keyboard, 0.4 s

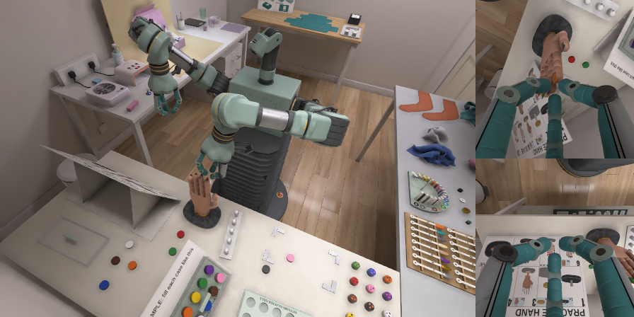R -225 522 711, 0 100 0, 58 0 -81, 13, tips 0 -14 147, 13 7 147, -13 7 147. L -53 570 467, -24 97 -3, 60 12 -79, 13, tips 0 14 146, 12 -7 147, -13 -7 147. Base. Camera 844, 4 73 68, 100 -6 0

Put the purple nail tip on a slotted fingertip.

-
